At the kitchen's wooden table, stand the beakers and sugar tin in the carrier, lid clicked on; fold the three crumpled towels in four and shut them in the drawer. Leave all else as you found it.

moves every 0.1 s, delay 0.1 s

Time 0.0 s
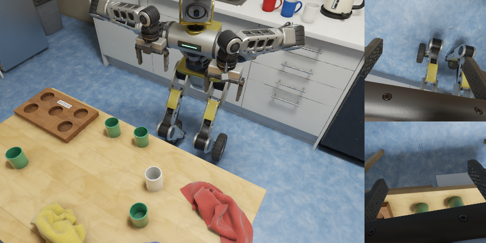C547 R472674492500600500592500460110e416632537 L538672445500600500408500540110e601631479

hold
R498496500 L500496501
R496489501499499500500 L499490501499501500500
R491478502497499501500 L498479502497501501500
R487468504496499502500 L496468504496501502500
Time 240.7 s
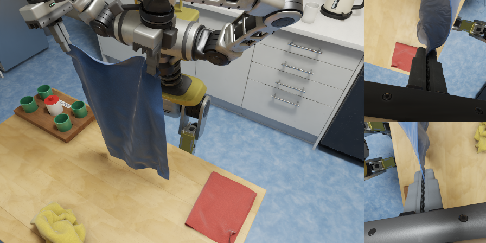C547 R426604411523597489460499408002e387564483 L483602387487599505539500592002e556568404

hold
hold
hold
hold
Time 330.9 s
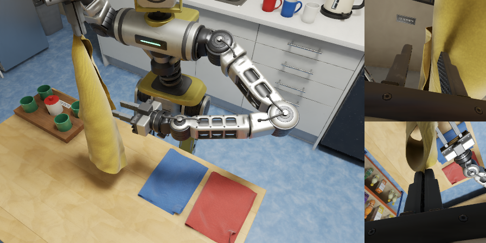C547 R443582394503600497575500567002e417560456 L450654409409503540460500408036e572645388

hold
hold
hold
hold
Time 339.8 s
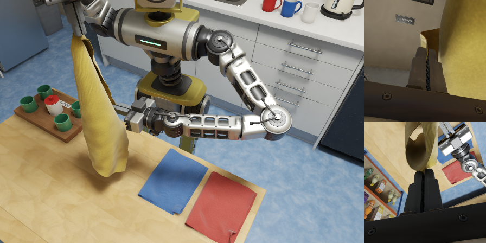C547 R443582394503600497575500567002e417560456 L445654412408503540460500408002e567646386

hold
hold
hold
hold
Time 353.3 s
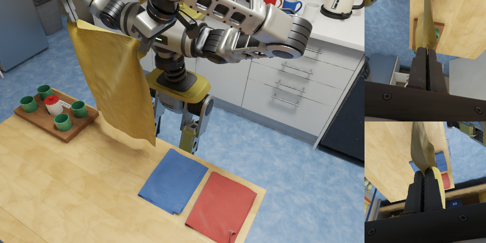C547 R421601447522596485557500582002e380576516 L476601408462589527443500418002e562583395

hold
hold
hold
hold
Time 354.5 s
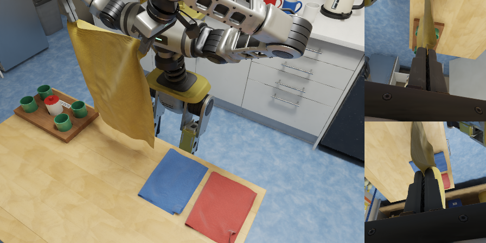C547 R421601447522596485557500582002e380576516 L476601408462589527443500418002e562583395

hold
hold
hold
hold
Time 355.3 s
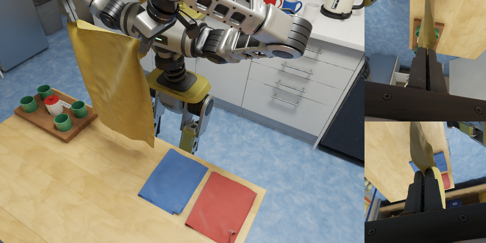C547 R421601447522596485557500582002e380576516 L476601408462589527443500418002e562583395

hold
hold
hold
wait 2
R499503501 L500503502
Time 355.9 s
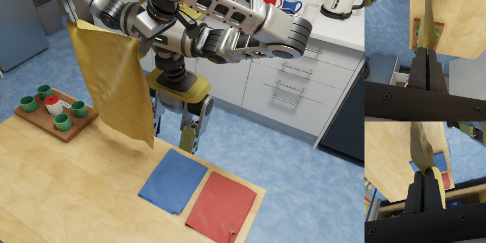C547 R421601447522596485557500582002e380576516 L476601408462589527443500418002e562583395

R497508502500499500500 L499508504500499499500
R495512503500498500500 L499512506499499498500
R493516504500498500500 L498516507498498497500
R492521504500497500500 L497520508498497497500
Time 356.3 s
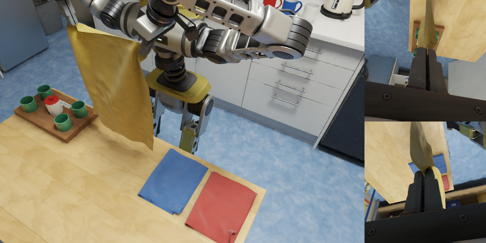C547 R419605448522596485556500583002e379578517 L476605410463590525444500417002e562584395

R490524502500496500500 L496524507497497496500
R488526497500496501500 L494526502497497496500
R486526491499497501500 L492526495496497496500e493497498
R485525484498498501500 L489525487496498497500e490498497
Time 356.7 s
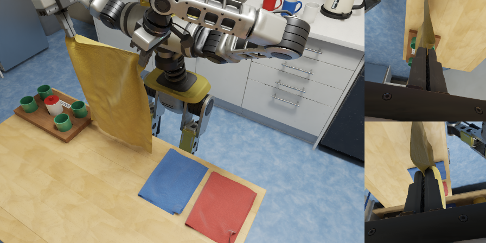C547 R414616448522597486552501586002e375584518 L473616412468593519448500415002e561584394

R484524479498499502500 L486523480496500498500e487500494
R483523474498500502500 L485522474495500498500
R483522471497500502500 L485522471495500498500
R483521471497500502500 L484522471496500499500
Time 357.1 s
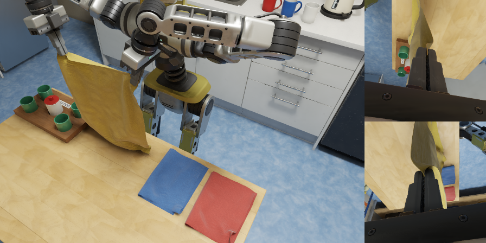C547 R406628436520596483551505586002e372587513 L466627401471595512449495414002e554584391

R484521471497500502500e499500483 L483522471496500499500
R484522470e500499483 L484522471496500500500
R484522471498500501500 L485522471497500500500
R485524473497500501500 L485524473497500500500
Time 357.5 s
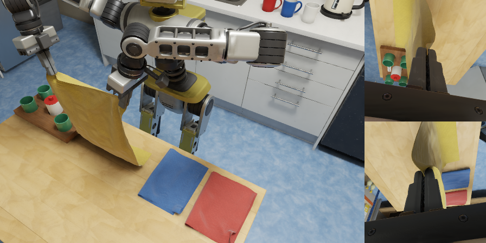C547 R400636425519596481550507586002e371587507 L460636390472596508449492415002e548586388

R485525475497500502500 L485526475496500500500
R487528477497500502500 L487528477e486507494
R488530478 L489530478498499501500e488509494
R489531480498500501500 L489531479497499502500
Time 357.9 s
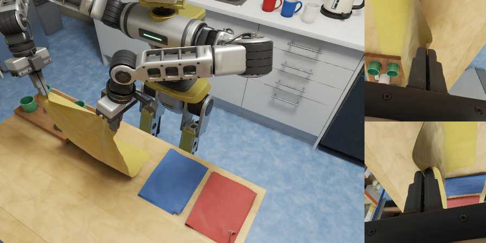C547 R394648415517596477550512586002e370591499 L453648379472596504449489415002e541590384

R489532481497501502500 L489532481497500502500
R489533481497500502500 L489532482
R489532481497500501500 L489532481498500501500
R489532481497500501500 L490532481497500502500
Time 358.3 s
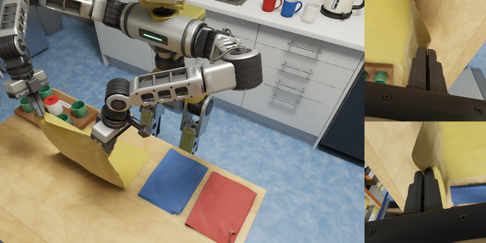C547 R388662406515596474550515585002e369596491 L448662371471596501449485415002e536596381

R490530482 L490531482497500502500
R491528484498500501500 L491528483497500501500
R492525485498500502500 L492525485498500501500
R493521488 L493520488
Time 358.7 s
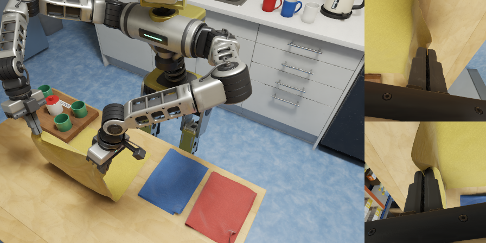C547 R384675399514595471550518585002e369602484 L444675363469595498449481416002e530604378

R495516491498500501500 L495516491499500501500
R496512493 L496512493498500501500e494504499
R497508495 L498508495e495500500
R499504498 L498503497e497500500
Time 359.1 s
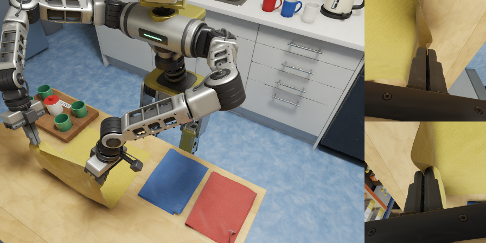C547 R382682394512595470550520584002e369607479 L441682359468595496450479416002e526608377

L500501499
hold
hold
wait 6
R502499504 L502499505
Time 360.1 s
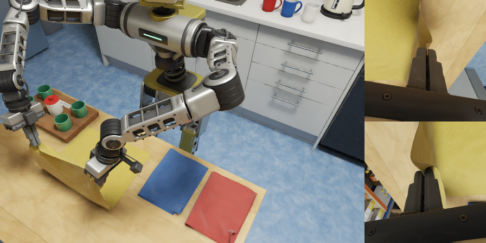C547 R382682394512594470550521584002e369607479 L441682359468595496450479416002e526608377

R504499509500500501500 L504499510500499500500
R506498514501499502500 L506498515499498499500
R508498518501499503500e496498512 L508498519499498498500
R510500523501499503500 L511499524499498498500
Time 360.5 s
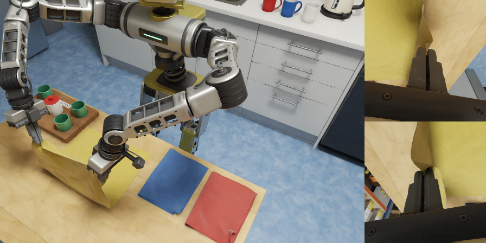C547 R384682399511595470549521585002e368605483 L444682364469595495451479415002e528605378

R512503526501498503500e494501518 L513501528499497498500
R512506528501499504500e493505519 L513504529498497499500
R512509528501499504500e494505517 L512508530498498499500
R512512527500499504500e494510516 L512512530498498499500
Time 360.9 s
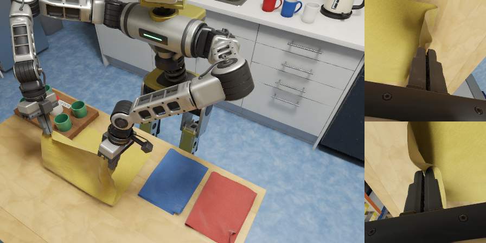C547 R389684410506596472546523586002e366606492 L449683376471595491454478414002e531600379

R511514527500499504500e494512516 L513514529498498499500e503505498
R511517526500500503500e494516516 L512516528498499499500e501509497
R511519524499500504500e494521515 L511518526497499500500e496508498
R510521523499500505500e495521512 L511520525496499500500
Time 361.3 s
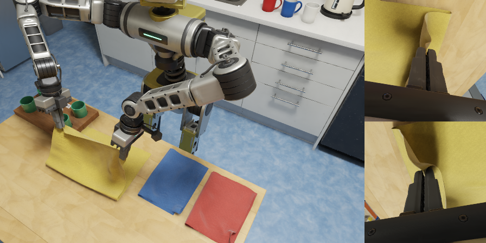C547 R394690422501596472544525586002e363613498 L455689388472595487456475414002e531602379

R509522522499501504500e496523512 L511522524496499500500
R509523521498501504500e498526510 L510524523496499500500
R509524519498500504500 L510526521496499500500
R508525517498500504500e500523506 L508525519497499500500e491530495
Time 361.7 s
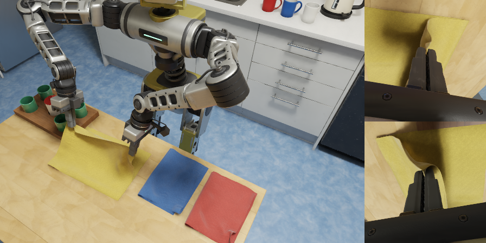C547 R398699430495595470544529585002e362621502 L459698397472594482457471415002e527607378

R507525515499501504500e501527507 L508525517497499500500e495534496
R506522513499501503500e501524506 L507523514e494530498
R505519511499500502500e502519506 L505521511498500500500e493521500
R503515508e502514505 L504516508498500500500
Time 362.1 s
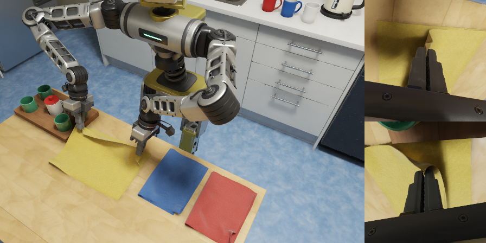C547 R401709437489594468543533584002e363632505 L463709405472593478458467415002e524620376

R502511505500500501500e502512503 L502511505
R502506503e501507501 L501506503
hold
hold
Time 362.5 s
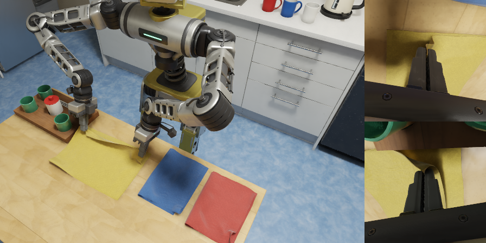C547 R403714439488594468542534584002e363637506 L464714408472593476458466416002e521625376

hold
R500500500500499500500
R500501500501497501500e500503502 L500501499
R500501501502494502500e501506503 L500501500
R501501502503491502500 L501502501
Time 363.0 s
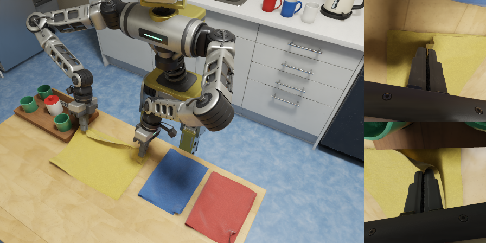C547 R403714439488594468540534585002e363637506 L464714407472593476458466416002e521625376

R501501503504488502500
R501501502504486503500 L501502501
R502502503505485504500 L500502501
R502502503506484504500 L500503501
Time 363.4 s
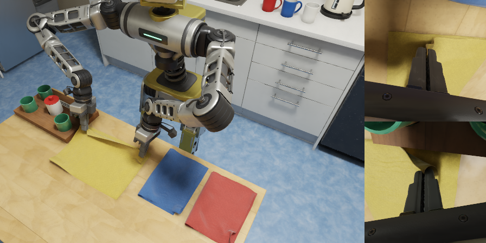C547 R403715440490595472521529593002e363637506 L464715408472593476458466416002e521626376

R501502503506484503500 L500503501
R501502503505484503500e499494494 L501503501
R501502504505484504500 L501502501
R501502503506484504500 L501502501
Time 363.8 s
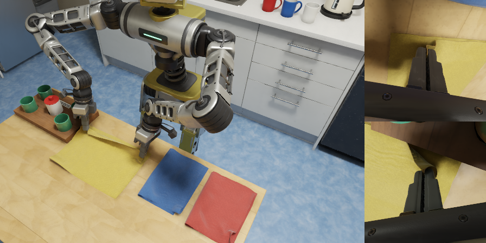C547 R404716442491597477499523597002e363636504 L464716408472593476458466416002e521627376

R501503503505484503500 L501502501
R500503503504484502500 L501503501
R500503503504484501500
R501503503505484501500 L501502501
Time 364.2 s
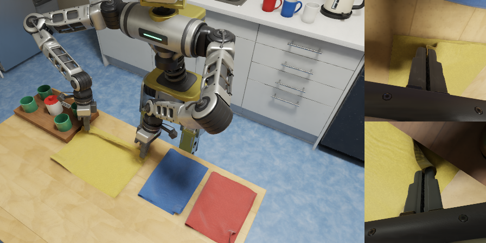C547 R404717443492598482475515596002e363635501 L465717409472593476458466416002e521628376

R500503502505483501500 L501503501
R500503502504483501500e500495494 L501503501e504508500
R500503503504484501500 L501502501e507511500
R500503503504485501500 L501502500e505510501
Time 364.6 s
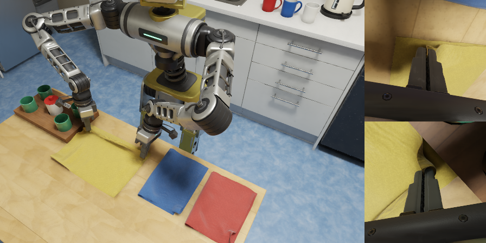C547 R405718444495599487449509585002e363633499 L465718410472593476458466416002e522631376

R500502503504486501500 L501502500e504506500
R499502502503489501500 L501502500
R499502502502493501500
R499502502501496501500
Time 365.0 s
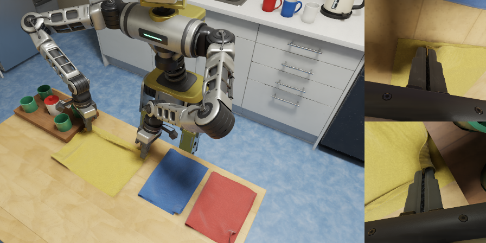C547 R405719445497600491434505575002e363632497 L465719410472593476458466416002e523633376

R499501501501498501500
hold
hold
R498500501500500500517 L501500499500500500531
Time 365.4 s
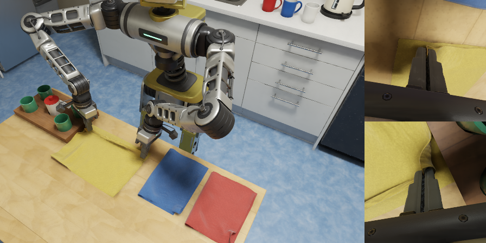C547 R405719445497600492431504572002e363632497 L465719410472593476458466416002e523633377

hold
hold
hold
hold
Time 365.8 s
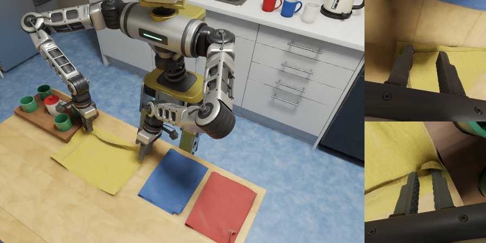C547 R405719445497600492431504572019e363632497 L465719410472593476458466416033e523633376

hold
hold
hold
hold
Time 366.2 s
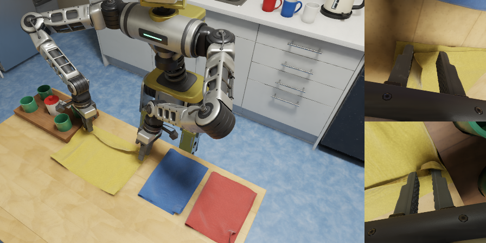C547 R405719445497600492431504572019e363632497 L465719410472593476458466416033e523633376

hold
hold
R501495500501499500500 L498499500502501498507
R501490500502498500536 L496498501505502495500
R500489498502496500500 L495497501507503493500
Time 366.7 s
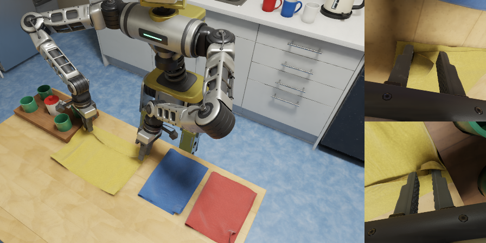C547 R405718445497600492431503572019e363632497 L465719410473594478457467416035e523632376

R500490496503494500500 L494497502510504492520
R497493494504492501500 L493497503511503491500
R499496489503490499500 L493497505511501491500
R500499485503489499500 L493498506511500491500
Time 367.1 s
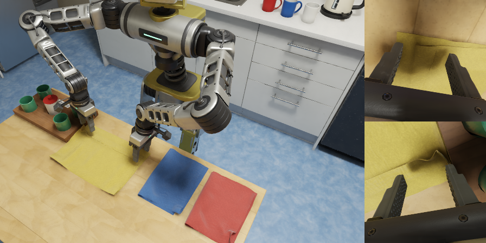C547 R405714443498600497423500564055e363629494 L462718411486599493449487415060e518626377

R500501484502490499500 L493498506511500491500
R500502486502492499500 L493499506509500492500e486499503
R500502489501494499500e504497488 L495499505507500494500e488499501
R500501493 L497499503
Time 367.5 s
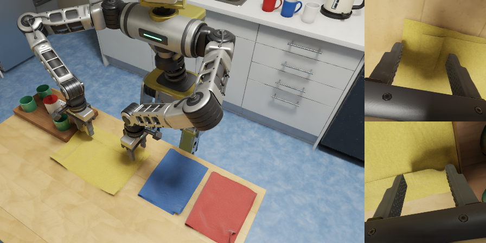C547 R405715436500600500415500553055e365629487 L459717414499600508449506414060e513625378

R500500498500499500500
hold
R500500500
R500500500500500500460 L501500499500500500495
